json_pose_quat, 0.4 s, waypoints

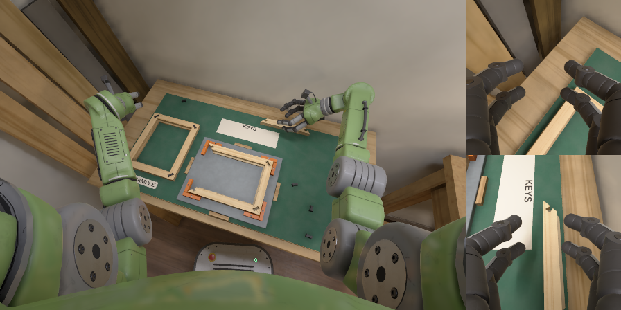R 619 -169 83, 17 72 -67, 97 -24 -1, 46, tips 18 -31 147, 18 31 147, -18 30 147, -18 -31 147. L 610 424 145, 67 29 -68, 40 -92 0, 44, tips 18 30 146, 18 -30 147, -18 -30 147, -18 30 147. Base. Head 3 62. Camera 99 3 744, 47 3 -88, 5 -100 0
{"right": {"position": [0.619, -0.169, 0.083], "rotation": [0.256, -0.720, -0.562, -0.317], "gripper": 0.046, "thumb": [0.018, -0.031, 0.147], "index": [0.018, 0.031, 0.147], "middle": [-0.018, 0.030, 0.147], "ring": [-0.018, -0.031, 0.147]}, "left": {"position": [0.610, 0.424, 0.145], "rotation": [0.082, -0.898, -0.184, -0.391], "gripper": 0.044, "thumb": [0.018, 0.030, 0.146], "index": [0.018, -0.030, 0.147], "middle": [-0.018, -0.030, 0.147], "ring": [-0.018, 0.030, 0.147]}, "base": [0.000, 0.000, 0.000], "head": [0.053, 1.081]}

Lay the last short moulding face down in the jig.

{"right": {"position": [0.628, -0.179, 0.080], "rotation": [0.251, -0.720, -0.561, -0.323], "thumb": [0.018, -0.032, 0.147], "middle": [-0.018, 0.031, 0.147]}, "left": {"thumb": [0.018, 0.031, 0.146]}}
